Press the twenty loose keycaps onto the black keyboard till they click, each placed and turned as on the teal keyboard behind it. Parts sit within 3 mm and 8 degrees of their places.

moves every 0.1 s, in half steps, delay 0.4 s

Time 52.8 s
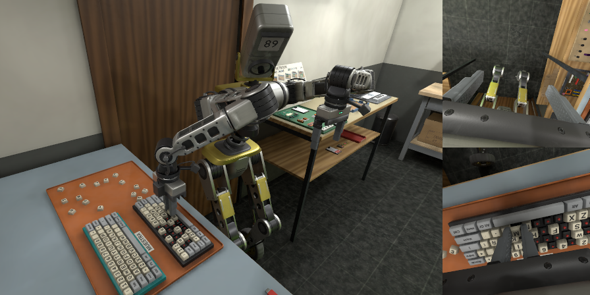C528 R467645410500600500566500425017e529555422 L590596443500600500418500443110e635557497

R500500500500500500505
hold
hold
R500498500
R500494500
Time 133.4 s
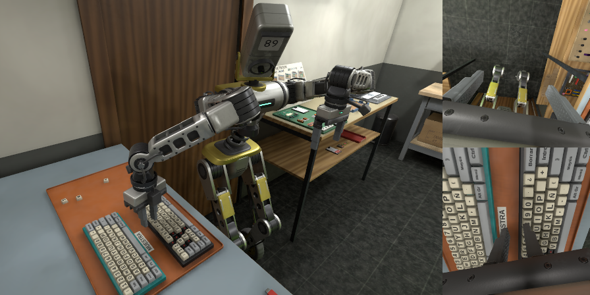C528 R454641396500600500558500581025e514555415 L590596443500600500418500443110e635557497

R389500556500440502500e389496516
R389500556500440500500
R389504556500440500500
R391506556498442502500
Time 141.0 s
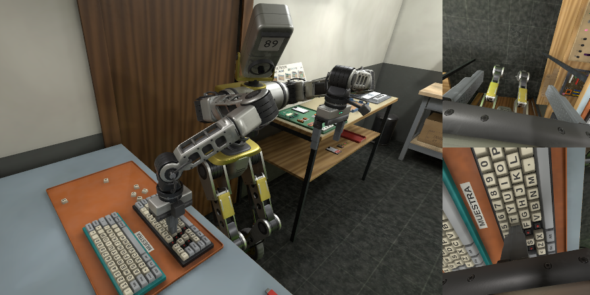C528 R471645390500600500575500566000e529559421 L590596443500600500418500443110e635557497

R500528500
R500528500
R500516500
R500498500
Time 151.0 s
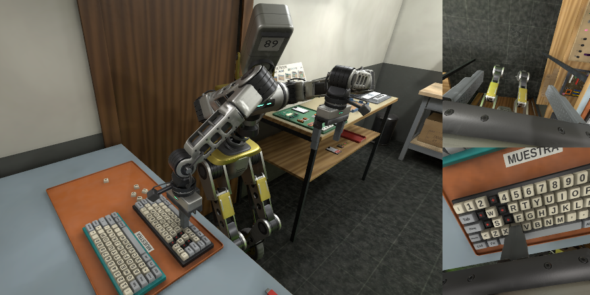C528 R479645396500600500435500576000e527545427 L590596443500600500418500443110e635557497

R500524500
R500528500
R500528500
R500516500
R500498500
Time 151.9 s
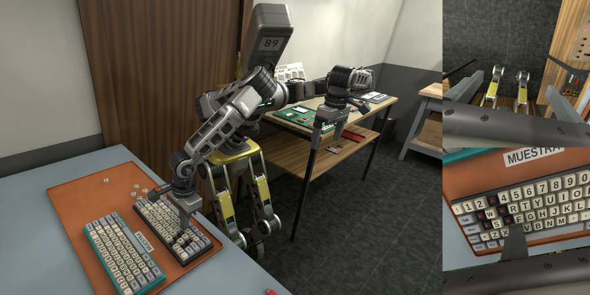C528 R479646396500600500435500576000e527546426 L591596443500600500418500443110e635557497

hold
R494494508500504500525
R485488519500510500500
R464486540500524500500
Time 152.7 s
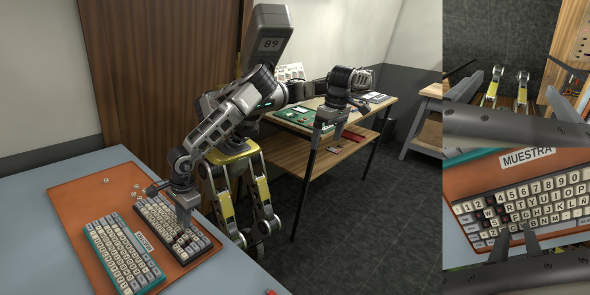C528 R478643398500600500437500578025e527544428 L590596443500600500418500443110e635557497

R419502592500554500500
R421504592500554500500
R421506590502552500500
R428512582502548500500
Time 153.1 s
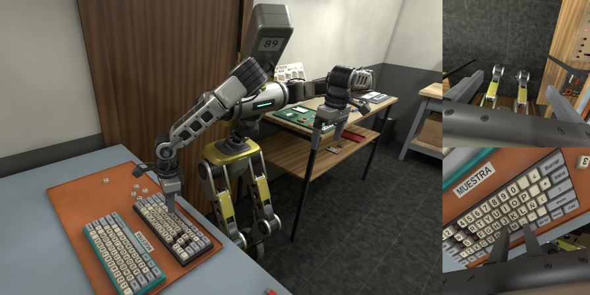C528 R464641413500600500466500594025e518540426 L590596443500600500418500443110e635557497

R436518573502542500500
R455522550500530500500
R475524527500516502500
R489516509500506502500
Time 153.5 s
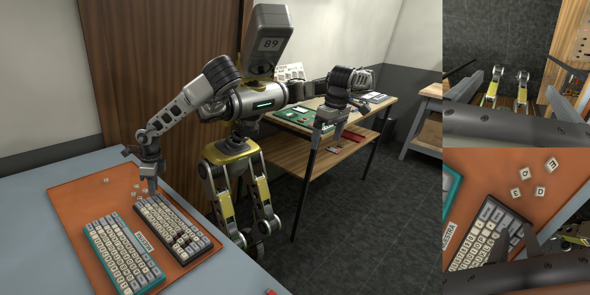C528 R449642431500600499500501600025e500540421 L590596443500600500418500443110e635557497

R498506502
hold
hold
R500516500
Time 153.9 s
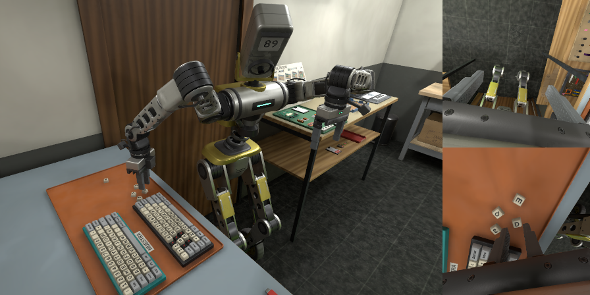C528 R437646445500600500528500596025e484543418 L590596443500600500418500443110e635557497

R500530500
R500528500
R500518500500502500500
R502508500
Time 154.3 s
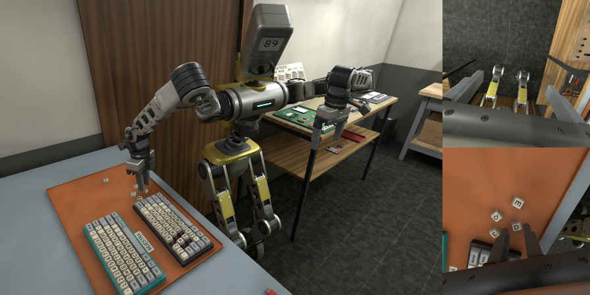C528 R437647445500600500528500596025e483544418 L590596443500600500418500443110e635557497

hold
hold
R500500500500500500487
hold
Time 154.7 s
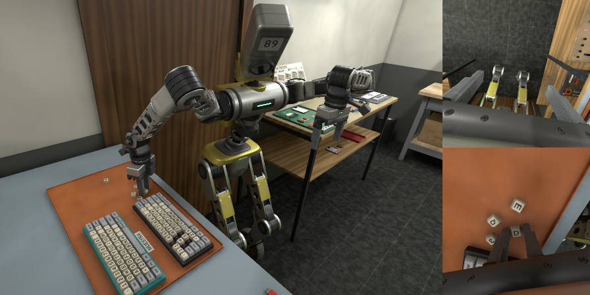C528 R437652445500600500529500596025e479546418 L590596443500600500418500443110e635557497

hold
hold
hold
R500500500500500500493
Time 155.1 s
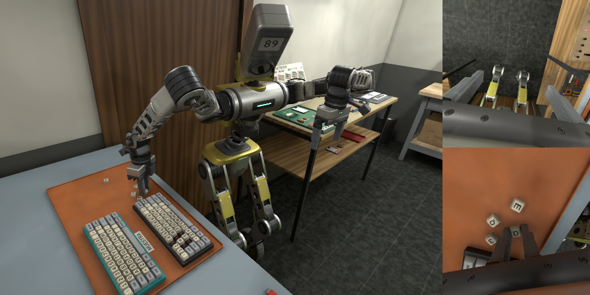C528 R437653445500600500529500596017e479546418 L590596443500600500418500443110e635557497

R500500500500500500504
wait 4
R500484500
R500466498
R506456492500494500500
R515456481500488500500
R534472456500476500500e566478509
R552490431500462500500e576484510
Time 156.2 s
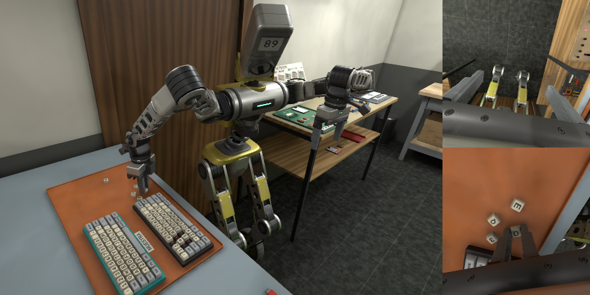C528 R437651445500600500529500596017e480545418 L590596443500600500418500443110e635557497

R567500411500452500500e585492512
R573500404500448500500e589498517
R575498400500446500500e583502518
R575498400500446500500
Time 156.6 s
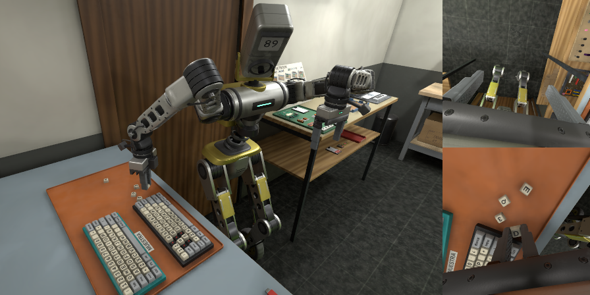C528 R442643438500600500516500599017e491541419 L590596443500600500418500443110e635557497

R577500400500446500500
R577502402498446498500
R571502408498450498500
R560504419498456498500
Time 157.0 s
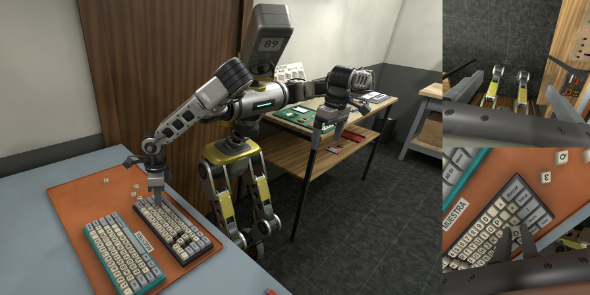C528 R455643420500600500483500598017e510540422 L590596443500600500418500443110e635557497

R541506444500470500500
R524506469500484500500
R509508488
R502508496498498500500
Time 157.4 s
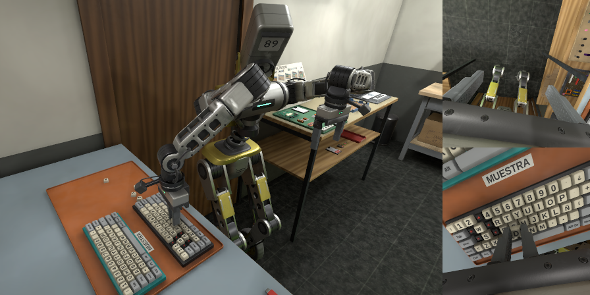C528 R473643397500600500443500582017e522544425 L590596443500600500418500443110e635557497

R498506500
hold
hold
R500500500
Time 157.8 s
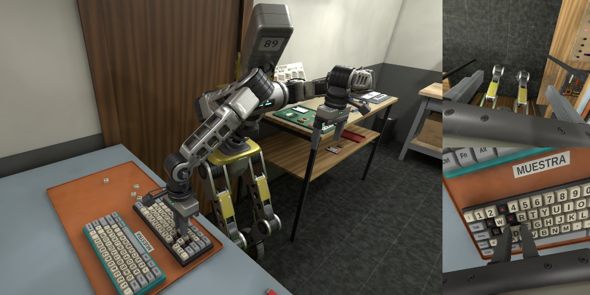C528 R477645391500600500434500575017e525547424 L590596443500600500418500443110e635557497

R500500500500500500510
R500500500500500500505
hold
hold
hold
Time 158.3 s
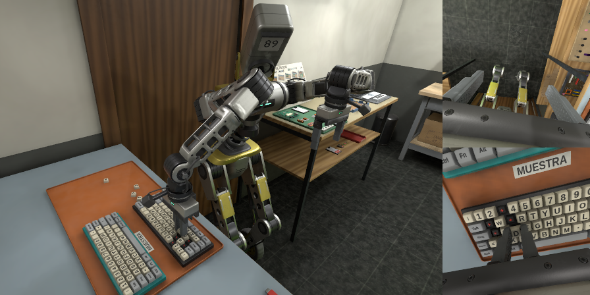C528 R477646391500600500434500575017e525547424 L590596443500600500418500443110e635557497

R500496500
R500494498
hold
R500498500
hold
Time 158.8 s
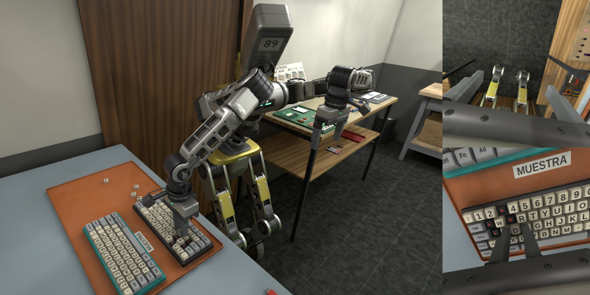C528 R477646391500600500434500575022e525547424 L590596443500600500418500443110e635557497

hold
R500500500500500500478
hold
R500502500
hold
R500502500
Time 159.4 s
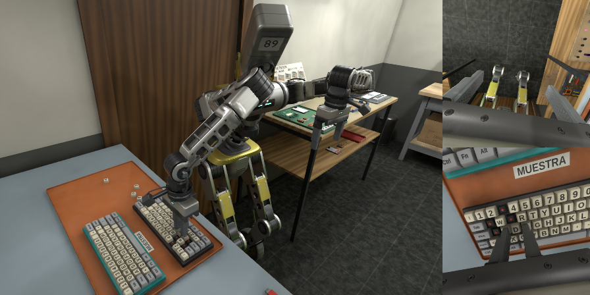C528 R477645391500600500434500575022e525547424 L590596443500600500418500443110e635557497

R500506500
R500512500
R500518500
R500528500
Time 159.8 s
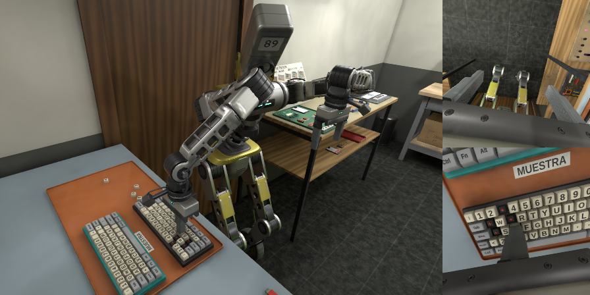C528 R477645391500600500434500575000e525547424 L590596443500600500418500443110e635557497

R500530500
R500524500
R500508498
R500490500
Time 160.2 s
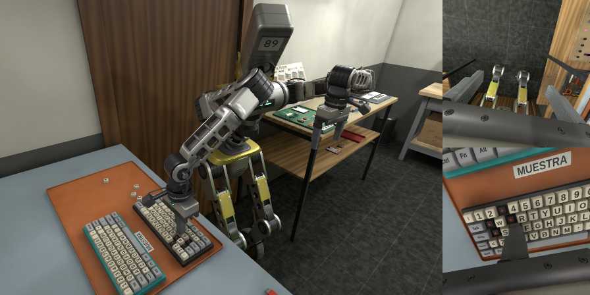C528 R477646391500600499434500575000e525547424 L590596443500600500418500443110e635557497

R500486500
hold
hold
R500500498
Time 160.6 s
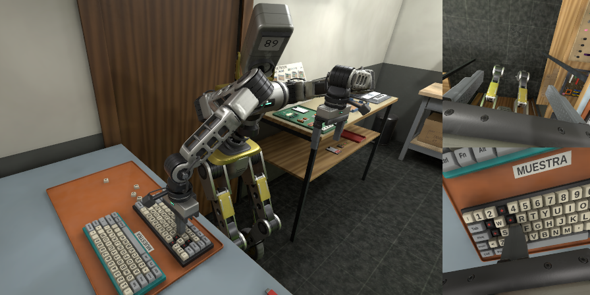C528 R477646391500600499434500575000e525547424 L591596443500600500418500443110e635557497

R500498500500500500525
R494492508500506500500
R485488519500516500500
R466488542500536500500e484482503
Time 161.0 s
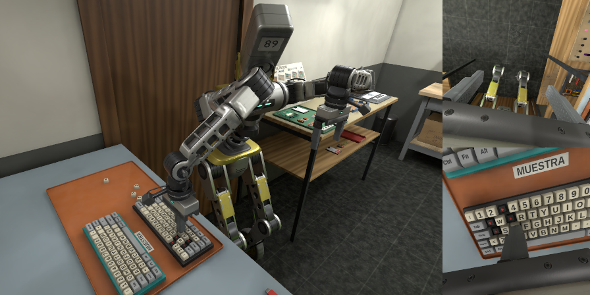C528 R477644391500600500434500575000e525546425 L590596443500600500418500443110e635557497

R447492563500554500500
R432496581500568498500
R423498588500576500500
R421500592502580500500
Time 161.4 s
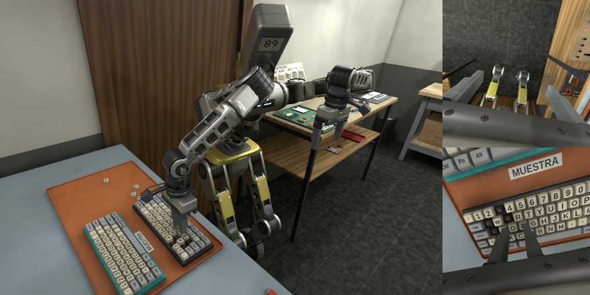C528 R476643393500600500438500578025e525545425 L590596443500600500418500443110e635557497

R421500594502580500500
R423500594500578500500
R423502592500578500500
R423504592502578500500e407510479
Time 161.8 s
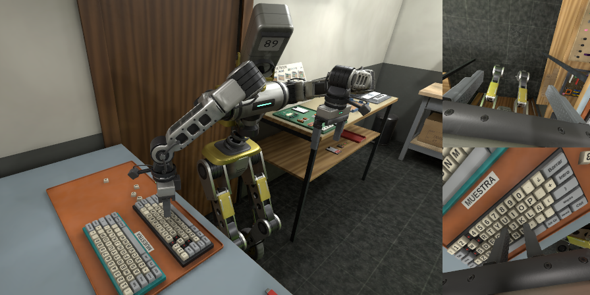C528 R462641409500600500481501598025e518542424 L590596443500600500418500443110e635557497

R423506592502578500500
R427512586502572500500
R438518575500562500500
R457524550500542502500
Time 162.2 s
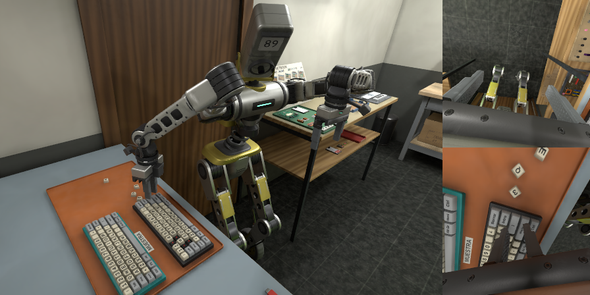C528 R446641429500600499539500592025e502543419 L590596443500600500418500443110e635557497

R477524527502524502500
R491516512502510500500
hold
hold
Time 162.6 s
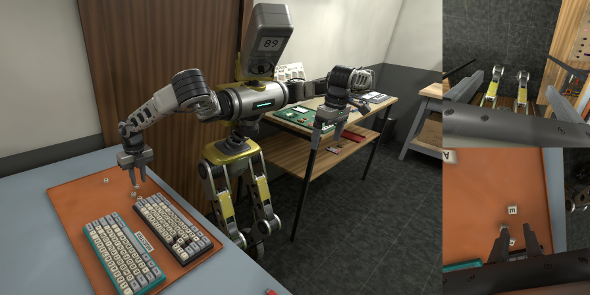C528 R431644447501600500580500560025e481547416 L590596443500600500418500443110e635557497

R500500498
hold
hold
R500514498
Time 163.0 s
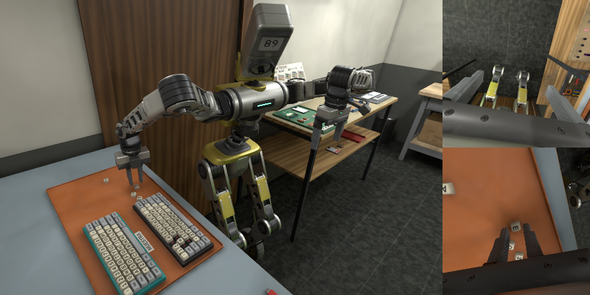C528 R428647451500600500586499550025e475550416 L590596443500600500418500443110e635557497

R500528498
R500528500
R498518500
R500508500
hold
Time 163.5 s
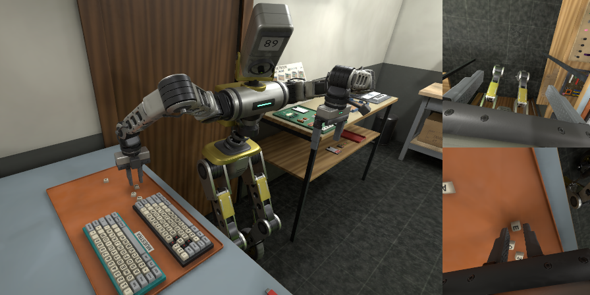C528 R428648451500600500586500551025e474550416 L590596443500600500418500443110e635557497

hold
hold
R500500500500500500487
hold
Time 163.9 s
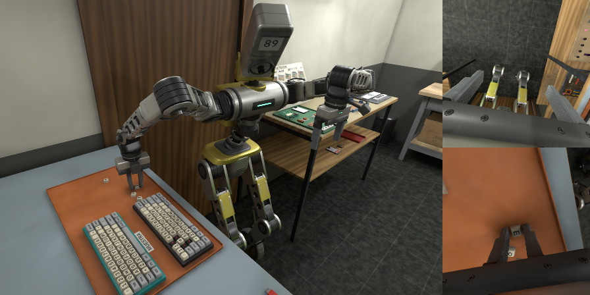C528 R428652451500600500586500551025e472552416 L590596443500600500418500443110e635557497

hold
hold
R500500500500500500493
R500500500500500500504
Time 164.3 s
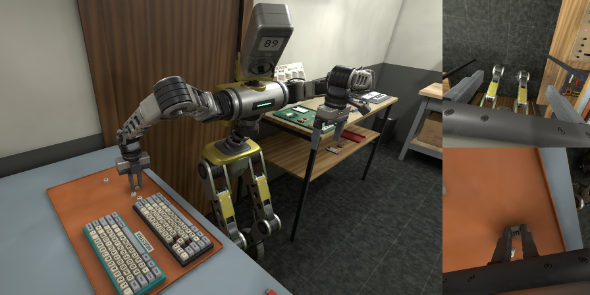C528 R428652451500600500586500551017e472552416 L590596443500600500418500443110e635557497

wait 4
R500484500
R500470500
R504468496500494500500
R509476490500484500500
R517482475500464500500
R526484461500444500500
R536484454500428500500
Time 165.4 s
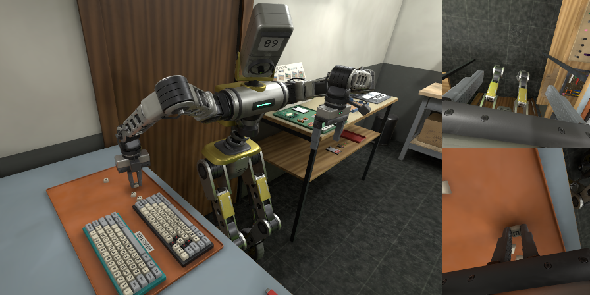C528 R428649451500600500586500551017e474551416 L590596443500600500418500443110e635557497

R539486450498422500500
R539492446498420500500
R539498444500418500500
R541500444500418500500e543478516
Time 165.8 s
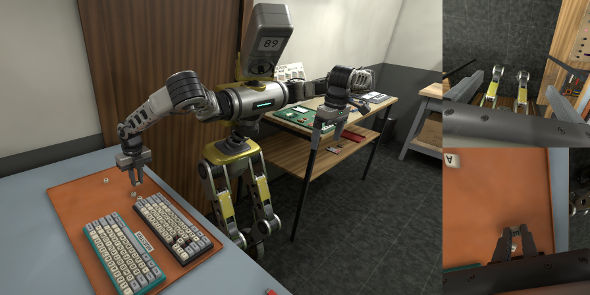C528 R430645447500600500575500566017e481547416 L590596443500600500418500443110e635557497

R541500446500418500500
R539500448500420500500
R539500446500420500500
R541500444498420500500
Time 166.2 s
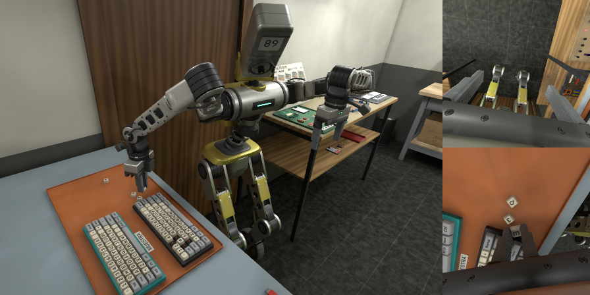C528 R440643435500600500519500598017e493543418 L590596443500600500418500443110e635557497

R541500446498418500500
R539500446500418500500
R539500446500420500500
R539498446500420500500
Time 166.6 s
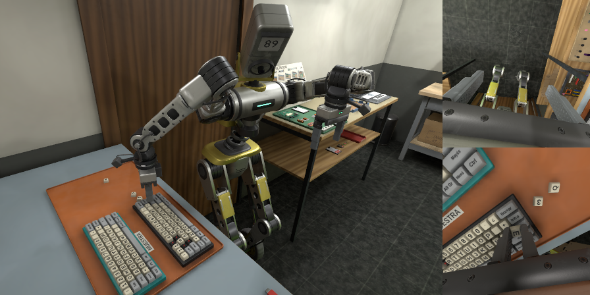C528 R447643425500600501467499594017e501539421 L590596443500600500418500443110e635557497

R541498446498420500500
R541500446498420500500
R541500446500418500500
R539500446500418500500
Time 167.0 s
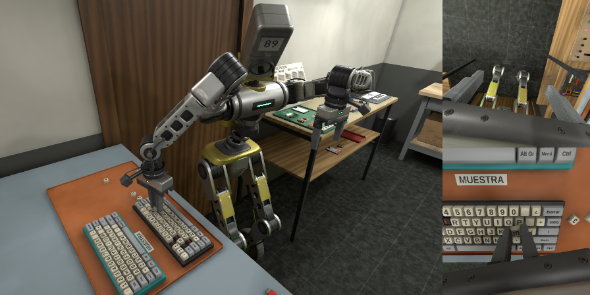C528 R455643413500600500419499558017e507538424 L590596443500600500418500443110e635557497

R539500448500420498500
R537502452500426498500
R532504456500436500500
R522506469500456500500
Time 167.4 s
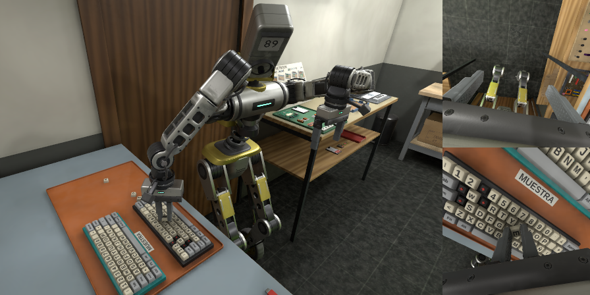C528 R465643400499600500400499494017e509537425 L590596443500600500418500443110e635557497

R513506485498476500500
R504508494498490500500
R502510498
R500508500
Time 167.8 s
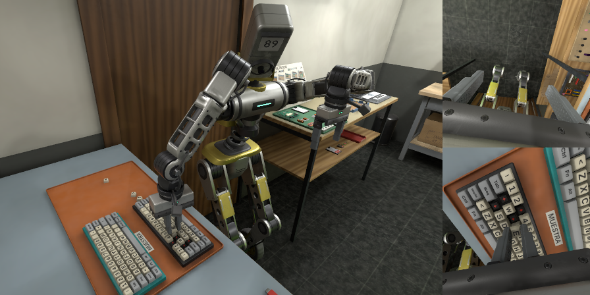C528 R472643390500600500415500448017e509537425 L590596443500600500418500443110e635557497

hold
hold
hold
R500500500500500500510
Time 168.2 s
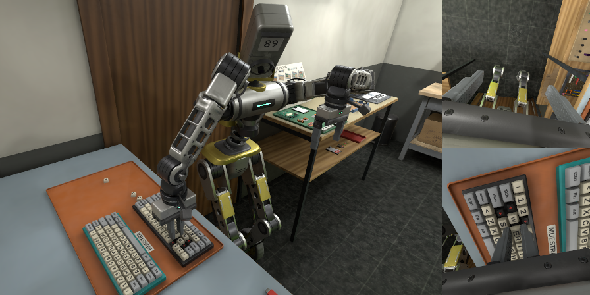C528 R474645387500600500425500434017e508538424 L590596443500600500418500443110e635557497

R500500500500500500505
hold
R500496500
R500494500
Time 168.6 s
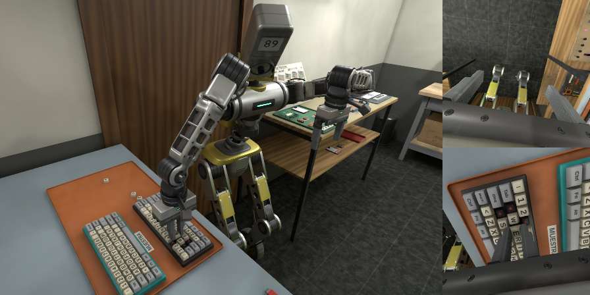C528 R474646387500600500425500434018e508538424 L590596443500600500418500443110e635557497

hold
R502498500
hold
R500500500
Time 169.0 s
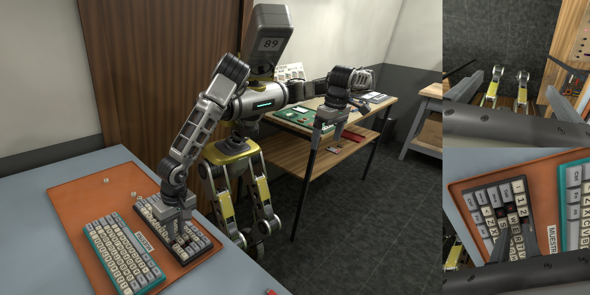C528 R474645387500600500425500434022e508538424 L590596443500600500418500443110e635557497

R500500500500500500478
R500502500
R500502500
hold
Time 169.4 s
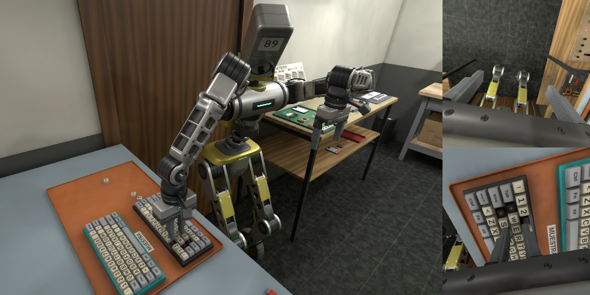C528 R475645387500600500425500434022e509538424 L590596443500600500418500443110e635557497

hold
R500506500
R500512500
R500520500
R500528500
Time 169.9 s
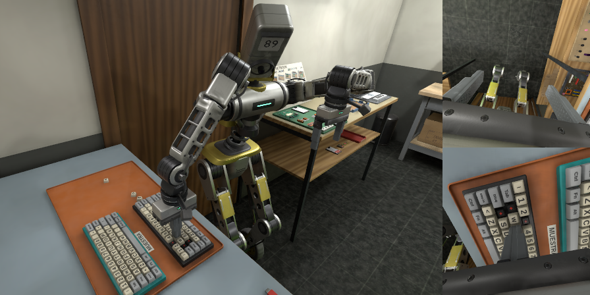C528 R475645387500600500425500434000e509538424 L590596443500600500418500443110e635557497

R500528500
R500524500
R500508500
R500490500
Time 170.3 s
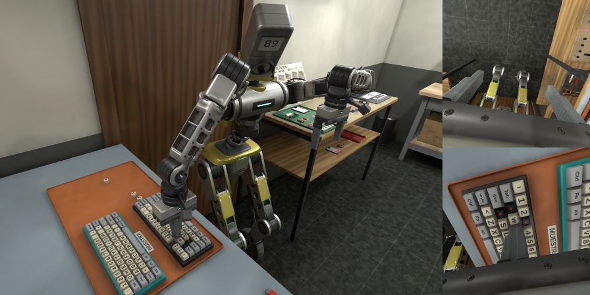C528 R474646387500600499425499434000e508538423 L590596443500600500418500443110e635557497

R500486500
hold
hold
hold
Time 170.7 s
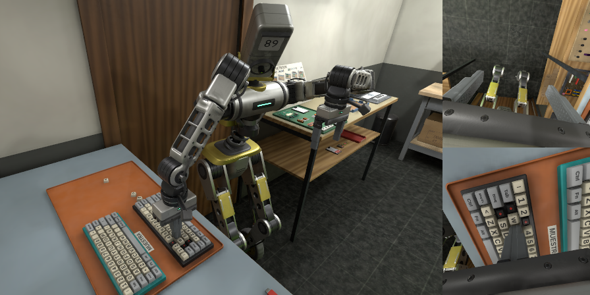C528 R474646387500600499425499434000e508538423 L591596443500600500418500443110e635557497

R496494506500502500525
R485486517500506500500
R466486538500516500500
R447492559500524500500
